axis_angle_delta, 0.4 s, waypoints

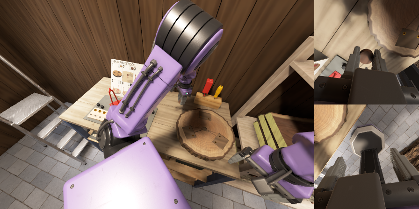R 356 -44 277, 0 0 -100, 0 -100 0, 94. L 463 370 179, 3 -2 -100, -32 -95 1, 28. Base. Head 58 49. Camera 91 66 665, 35 56 -75, 85 -53 0

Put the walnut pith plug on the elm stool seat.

right position: 0.0 0.0 0.0
left position: 5.0 -15.1 -5.6; rotation: -0.05 -0.07 -1.00 29.2; gripper: 0.0
base: 0.0 0.0 0.0
